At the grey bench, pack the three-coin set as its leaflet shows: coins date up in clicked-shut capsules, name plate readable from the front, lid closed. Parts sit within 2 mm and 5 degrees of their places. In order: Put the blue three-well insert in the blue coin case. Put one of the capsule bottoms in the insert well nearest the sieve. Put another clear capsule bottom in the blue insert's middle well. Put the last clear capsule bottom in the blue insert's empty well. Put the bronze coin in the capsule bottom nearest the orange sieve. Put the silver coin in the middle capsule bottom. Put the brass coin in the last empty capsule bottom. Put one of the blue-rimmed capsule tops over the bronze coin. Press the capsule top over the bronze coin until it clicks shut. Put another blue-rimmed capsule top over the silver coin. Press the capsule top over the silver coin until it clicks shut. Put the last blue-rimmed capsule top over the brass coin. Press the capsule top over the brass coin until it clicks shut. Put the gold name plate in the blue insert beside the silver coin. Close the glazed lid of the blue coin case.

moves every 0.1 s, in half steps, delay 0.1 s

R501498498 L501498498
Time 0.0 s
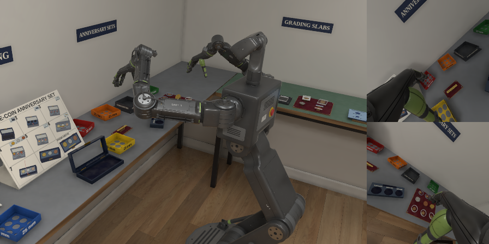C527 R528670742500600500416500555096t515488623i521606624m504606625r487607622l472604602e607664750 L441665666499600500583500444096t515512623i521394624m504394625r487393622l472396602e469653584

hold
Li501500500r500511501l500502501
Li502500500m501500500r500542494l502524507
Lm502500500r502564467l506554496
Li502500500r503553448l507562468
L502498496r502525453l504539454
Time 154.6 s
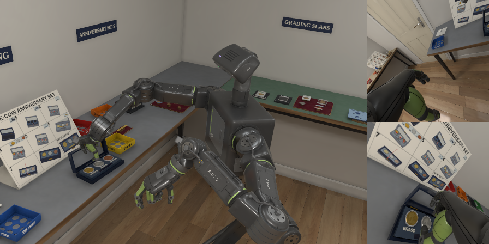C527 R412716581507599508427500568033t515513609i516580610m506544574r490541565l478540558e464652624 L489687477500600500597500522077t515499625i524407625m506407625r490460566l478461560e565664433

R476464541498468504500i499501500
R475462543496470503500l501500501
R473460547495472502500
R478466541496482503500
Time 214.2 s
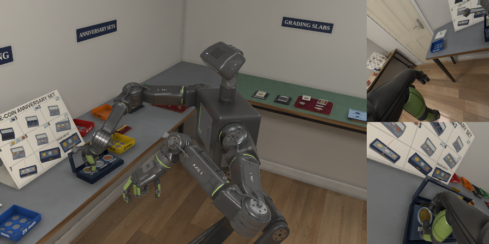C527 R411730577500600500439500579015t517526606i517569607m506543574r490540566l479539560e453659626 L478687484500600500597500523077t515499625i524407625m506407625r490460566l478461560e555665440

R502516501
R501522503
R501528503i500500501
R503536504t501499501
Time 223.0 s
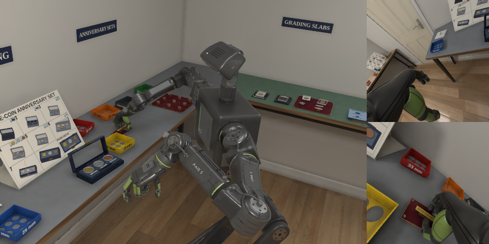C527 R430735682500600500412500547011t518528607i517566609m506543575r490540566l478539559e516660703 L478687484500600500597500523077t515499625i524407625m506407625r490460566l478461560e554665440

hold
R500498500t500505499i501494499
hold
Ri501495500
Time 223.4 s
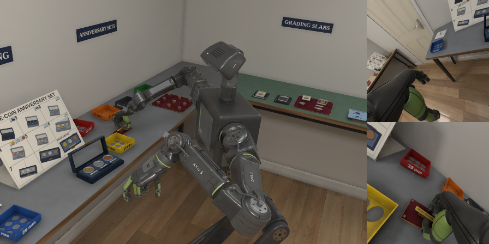C527 R430734682500600500412500547010t518529607i518564608m506543575r490540566l478539559e517660703 L478687484500600500597500523077t515499625i524407625m506407625r490460566l478461560e554665440

Ri500495500
Rt499501500i500495500
Rt499502500i500495500
Rt500503500i501495500
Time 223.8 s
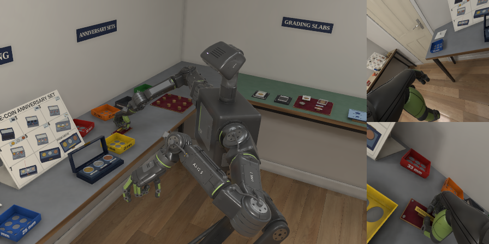C527 R430734682500600500412500547002t518533606i518557608m506543575r490540566l478539559e517660703 L478687484500600500597500523077t515499625i524407625m506407625r490460566l478461560e554665440

Rt500501500i500499500
Rt501501499i501498498m500500499r500500499
Rt501503498i501496497m500500497r500500497l501500497
hold
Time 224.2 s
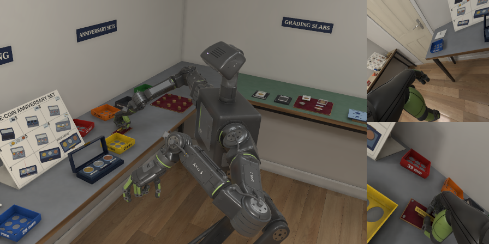C527 R430734682500600500412500547001t518534606i519556608m506543574r490540565l478539559e517660703 L478687484500600500597500523077t515499625i524407625m506407625r490460566l478461560e554665440

Rt500504498i500495498m500500497r500500497
Rm500500497r500500497l501500497
Rm500500497
Rm500500497r500500497
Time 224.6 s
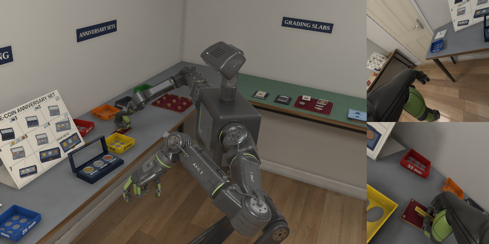C527 R430734682500600500412500547001t518534606i519556608m507544570r491540561l479539555e517660703 L478687484500600500597500523077t515499625i524407625m506407625r490460566l478461560e554665440

Rm500500497l500501498
R503490499
R503480499i501495497m500500497r499501499
R501460498
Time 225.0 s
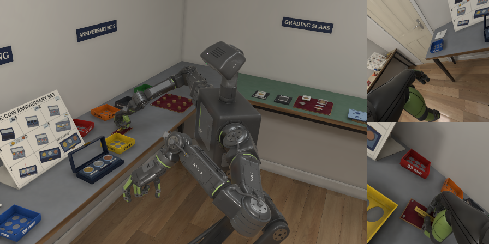C527 R430733682500600500412500547001t518534607i519555609m507544567r491540559l479540553e517660703 L478687484500600500597500523077t515499625i524407625m506407625r490460566l478461560e554665440

R502444492m500501498r499501499l500501499
R506446461
R512460424
R515478401500502500500r500502499
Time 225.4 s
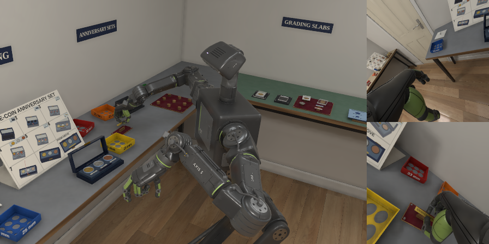C527 R431723677500600500412500547001t518534607i519555608m507544565r490541558l479541552e519660704 L478687484500600500597500523077t515499625i524407625m506407625r490460566l478461560e554665440

R515490392
R515498390
R515498392
R515498392500502500500
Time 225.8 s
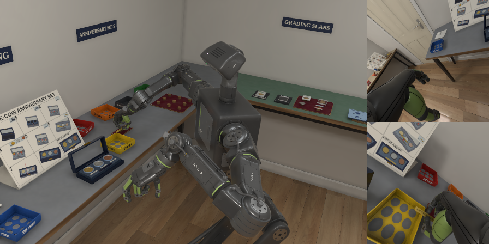C527 R434722654500600500412500548001t518534607i519555608m507544564r490542557l479541552e507657701 L478687484500600500597500523077t515499625i524407625m506407626r490460566l478461560e554665440

R516498392
R513498391498502499500
R507496390498502499500
R501496392e401488415
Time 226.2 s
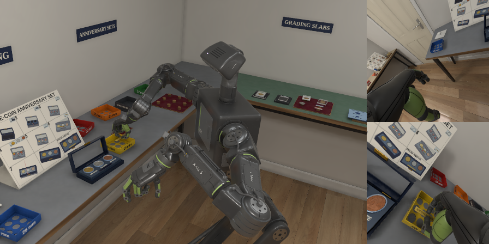C527 R437722631500600500413500549001t518534607i519555608m507544564r490542557l479541552e487654691 L478687484500600500597500523077t515499625i524407625m506407626r490460566l478461560e554665440

R497498392500502500500e407488404
R492498392
R490496391498502499500
R490496393
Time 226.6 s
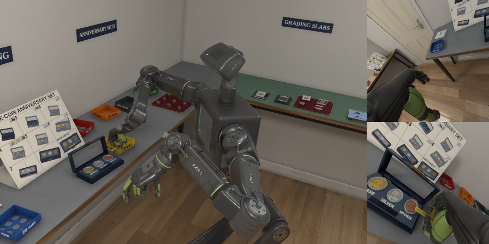C527 R436722607500600500414500550001t518534607i519555608m507544564r490542557l479541552e467653671 L478687484500600500597500523077t515499625i524407625m506407625r490460566l478461560e554666440

R489498395
R483508407
R478518425
R475526464
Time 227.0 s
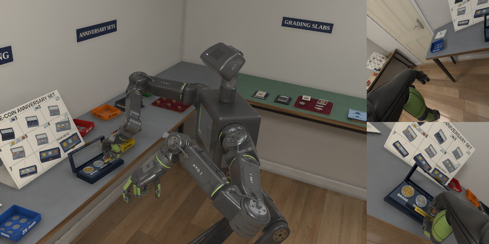C527 R432723586500600500414500551001t518534607i519555608m507544564r490542557l479541552e456654649 L478687484500600500597500523077t515499625i524407625m506407625r490460566l478461560e554665440

R477528498499500502500
R484522515
R492514512
R497504507
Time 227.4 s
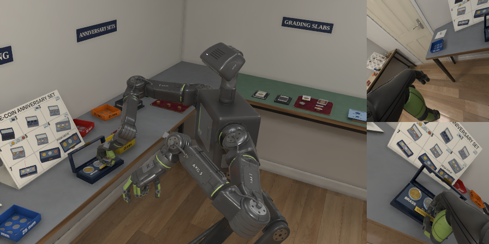C527 R428728584500600500414500551001t518534607i519555608m507544564r490542557l479541552e455657644 L478687484500600500597500523077t515499625i524407625m506407625r490460566l478461560e554665440

hold
hold
hold
hold
R501498503
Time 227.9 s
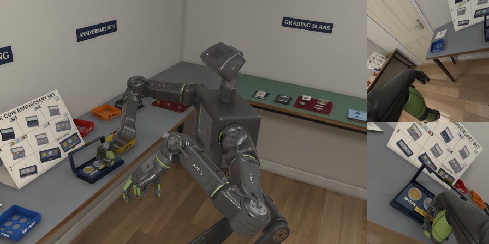C527 R428729584500600500414500551001t518534607i519555608m507544564r490542557l479541552e455657645 L478687484500600500597500523077t515499625i524407625m506407626r490460566l478461560e554665440

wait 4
R503498504
hold
hold
hold
R499508506500502500500
